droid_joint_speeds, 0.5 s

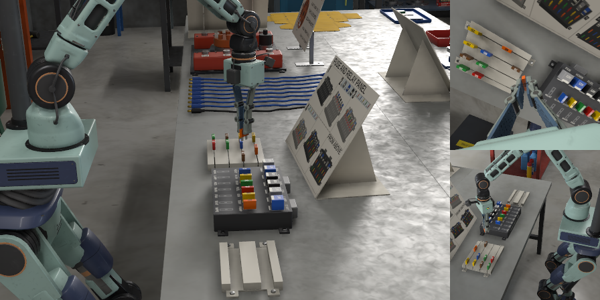R joints -14 33 14 99 -10 50 -12, 490 207 931, -1 0 -100, 70 -72 0, 8. Torso joints 352. Base. Camera 387 -1618 1558, 2 93 -36, 100 -4 -3

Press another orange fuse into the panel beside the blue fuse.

[0.09, -0.09, -0.19, 0.16, 0.15, -0.10, 0.42, 1.00, 0.000, 0.000, 0.000, 0.000]
